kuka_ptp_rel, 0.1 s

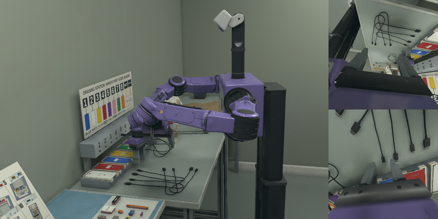R joints 96 -7 62 58 -45 -82 108, 537 76 64, 0 0 -100, 41 91 0, 40. L joints 153 89 34 110 -17 -110 -44, 398 330 241, -12 -56 -82, 98 -21 0, 84. Torso joints 830. Base. Camera 261 1574 691, 9 -97 -24, -100 -8 -5

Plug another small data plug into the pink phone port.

R: PTP_REL {A1 -1.29, A2 -0.64, A3 -0.57, A4 -1.03, A5 -0.78, A6 0.95, A7 -1.48}
R: GRIP(27.8)
L: PTP_REL {A1 -0.04, A2 -0.04, A3 -0.03, A4 -0.10, A5 0.02, A6 0.01, A7 -0.11}
